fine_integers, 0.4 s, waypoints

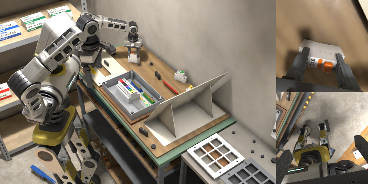R 298 -167 533, 0 0 -100, 0 -100 0, 110. L 268 636 72, -1 1 -100, -100 7 1, 44. Base. Camera 664 -1083 1281, -16 74 -66, 98 19 -3
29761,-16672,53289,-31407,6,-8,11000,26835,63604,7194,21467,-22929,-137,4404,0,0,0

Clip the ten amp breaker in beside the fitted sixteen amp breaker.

29771,-16687,53265,-31405,6,-9,11000,27252,61977,15296,21461,-22910,19,3400,-1,1,-2
